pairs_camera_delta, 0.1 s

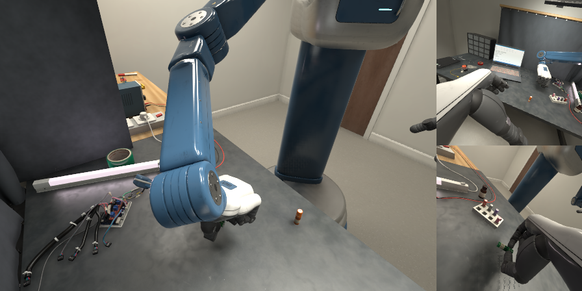R 8 196 552, 0 80 59, 54 -50 68, 1, tips 25 50 154, 26 80 156, 9 64 92, -14 60 82, -31 59 74. L 510 -8 536, -71 43 56, 35 -48 81, 136, tips 21 15 175, 30 -148 177, 6 -149 178, -18 -150 173, -40 -147 146. Camera 515, 1 -83 -56

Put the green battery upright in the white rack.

R: position x=+6 y=-11 z=+0 rotation rx=-0.1 ry=+8.7 rz=+5.0 grip=-1 thumb thumb_x=+0 thumb_y=+3 thumb_z=-2 index index_x=+0 index_y=-3 index_z=-1 middle middle_x=+0 middle_y=-1 middle_z=+1 ring ring_x=+0 ring_y=+0 ring_z=+0 little little_x=+1 little_y=-1 little_z=+1 | L: position x=+0 y=+0 z=+0 rotation rx=-0.1 ry=+0.0 rz=-0.1
